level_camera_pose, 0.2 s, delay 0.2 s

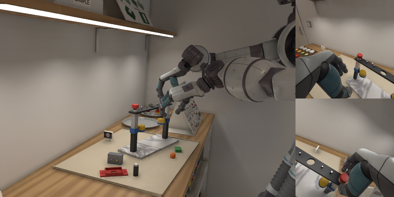R 117 269 1423, 1 100 0, -79 1 61, 39, tips 21 28 153, 34 88 155, 9 88 154. L 113 273 1149, -24 84 49, 91 2 41, 46, tips 22 -24 154, 33 -90 155, 9 -91 154. Base. Camera 1327, 1 19 98, 100 -5 0
R529567606501600500421501561039t500500500i500500500m500500500 L528568537476584549591502541046t500500500i500500500m500500500 B500500500

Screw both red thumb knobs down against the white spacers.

R529567606501600500421501561040 L519563539484592535593502537036t500494499i500502500m500503500
